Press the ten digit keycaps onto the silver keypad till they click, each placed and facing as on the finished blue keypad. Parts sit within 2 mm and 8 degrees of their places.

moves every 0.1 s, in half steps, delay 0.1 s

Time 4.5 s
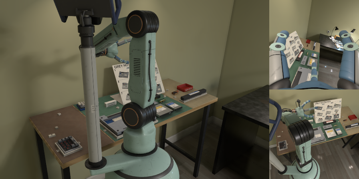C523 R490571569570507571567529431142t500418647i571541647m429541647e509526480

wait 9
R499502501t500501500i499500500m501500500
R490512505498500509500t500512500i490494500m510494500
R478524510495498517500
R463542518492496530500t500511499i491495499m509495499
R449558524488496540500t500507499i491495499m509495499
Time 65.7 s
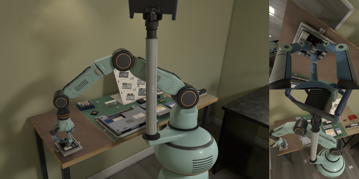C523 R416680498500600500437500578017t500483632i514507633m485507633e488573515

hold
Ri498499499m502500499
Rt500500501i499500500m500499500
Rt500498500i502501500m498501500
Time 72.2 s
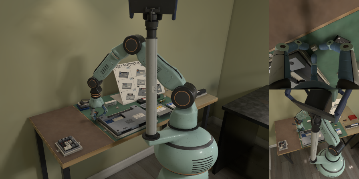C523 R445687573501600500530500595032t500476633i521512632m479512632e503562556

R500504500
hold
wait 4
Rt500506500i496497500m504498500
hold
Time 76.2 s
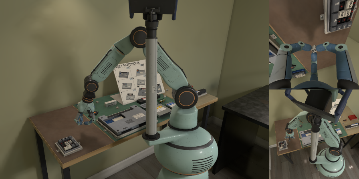C523 R431670526476597502403476501016t500483633i513507632m485509633e509548532

R485506448511440488500
R486506447509442487500
R486506447509442487500
R485508448506442487500
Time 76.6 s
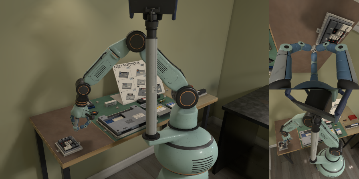C523 R428671514484599502411487456016t500483633i513507633m485509633e504552526

R483508447505440486500
R483508447504440487500
R485512451501444487500i497499498m505496496
R486518455501448487500
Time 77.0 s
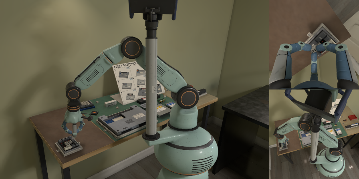C523 R425672503494600500438497421016t500483633i513507633m485509633e498558520

R490522469501464493500i497500499
R495524482500480497500
R498514493499492499500
R500504497
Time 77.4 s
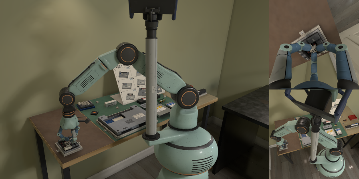C523 R423677497500600500459500409016t500483633i513508633m485509633e493565515

R500500500500500500500
hold
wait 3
R499506501500496500500i498499499m504497497
R500514503500494500500
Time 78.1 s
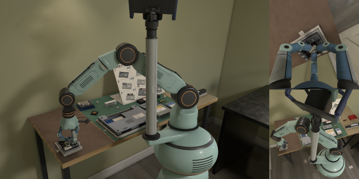C523 R423677497500600500459500409016t500483633i513508633m485509633e492566515

R500516503500496500500
R500514500
R500510500
hold
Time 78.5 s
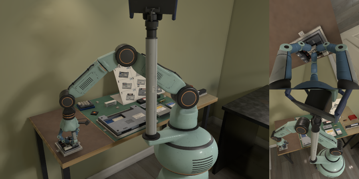C523 R423680497500600500462500408016t500483633i513508633m485509633e491567515

hold
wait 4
R500498500
R500496500
R500498500
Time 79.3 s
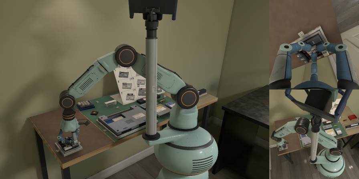C523 R423680497500600500462500408016t500483633i513508633m485509633e491567515

R500502500501500499500
hold
hold
hold
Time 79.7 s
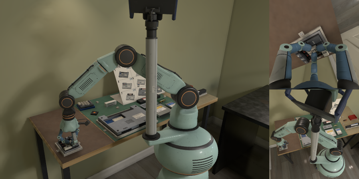C523 R423680497500600500462500408016t500483633i513508633m485509633e491568515

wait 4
Rt500501499i499499499m502499498
Rt500500501i499500500m501500500
Rt500498500i502501500m498501500
hold
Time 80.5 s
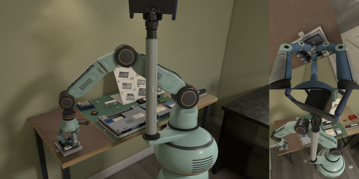C523 R423680497500600500462500408017t500483633i513508633m485509633e491568515

hold
Ri502501500
hold
hold
Rm501500500
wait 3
R500494500t500505500i496497500m504497500
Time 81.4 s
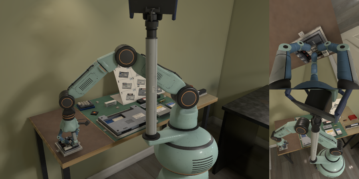C523 R423680497500600500462500408021t500481633i515509633m484510633e491568515

R501490499
Rt500505500i495497500m504497500
Rt500504500i495497500m505497500
Rt500504500i495497500m505497500
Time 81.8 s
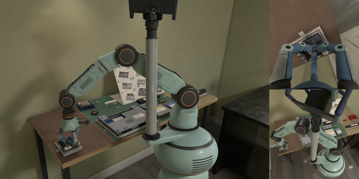C523 R423679497500600500462500408011t500487633i511507633m488507633e492567515

Rt500504500i495497500m505497500
R500502500t500505500i495497500m505497500
R500504500t500505500m505497499
R499504499t500505500i497498499m504498499
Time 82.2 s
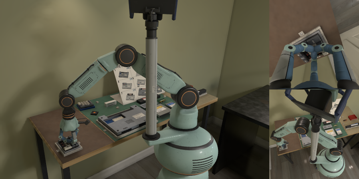C523 R423679497500600500462500408000t500491633i507504634m493504634e491567515

R500506500t500503498i495497496m505497496
R500508500t500503497i494497496m506497496
R500510500
R500514500
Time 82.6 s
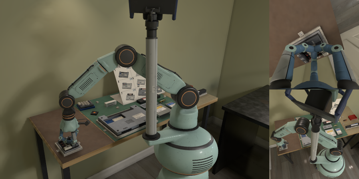C523 R423680497500600500462500408000t500493633i507503634m493504634e491567515

R501518501i494497497
R501522501
R501526501
R501526501t500509495i487494491m512494491
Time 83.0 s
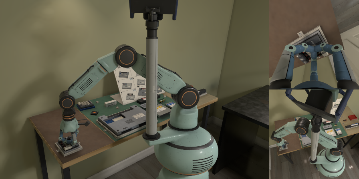C523 R423681496500600500462500408000t500493632i507503633m493503633e491568515

Rt500514491i480490484m519490484
Rt500516488i477488480m522488480
hold
R500520503t500514490i478488482m520488482
R500504503t500507493i486493488m513493488
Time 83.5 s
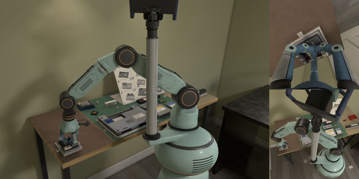C523 R423681496500600500462500408000t500494631i506503632m495503631e491568515

R503486508500498500500t500493500i502502497m497502497
R513462530502496507500t500485501i514509500m485508500
R526446555502494513500t500484503i515509502m484509502
R538458577501492517500t500488503i512508503
